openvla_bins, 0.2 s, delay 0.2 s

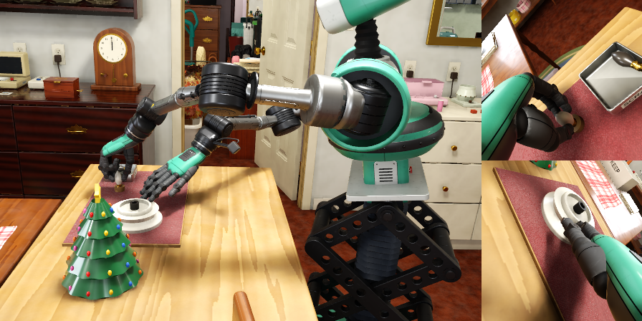R -159 102 1225, -14 92 37, -78 13 -61, 29, tips 56 104 74, 26 144 96, 4 154 102, -18 145 97, -40 123 85. L -337 45 1275, -3 94 33, 100 6 -8, 14, tips 15 -34 124, 24 -62 125, 6 -63 125, -10 -40 64, -21 -39 58. Base. Camera 545, 4 -94 -34

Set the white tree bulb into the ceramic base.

128 128 128 128 128 128 37 128 128 128 128 128 128 128 127 128 128 128 128 128 128 128 131 107 115 129 108 121 0 128 128 128 128 128 128 128 128 128 128 128 127 128 128 127 128 128 128
